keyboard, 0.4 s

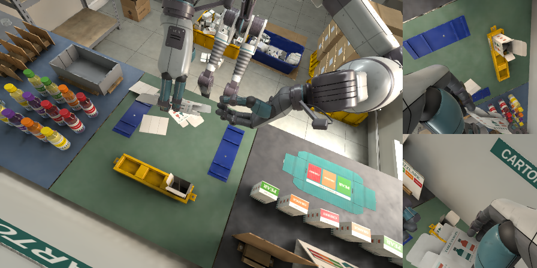R -14 393 324, -1 100 -1, -19 -1 -98, 72, tips 21 10 154, 30 102 155, 6 104 155. L 116 414 306, -98 1 21, -1 -100 0, 25, tips 21 -35 154, 30 -80 155, 6 -80 154. Base. Camera 711, 11 88 46, 99 -12 0

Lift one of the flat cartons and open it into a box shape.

R> x1 L> f8 k7 q1 j2 x1
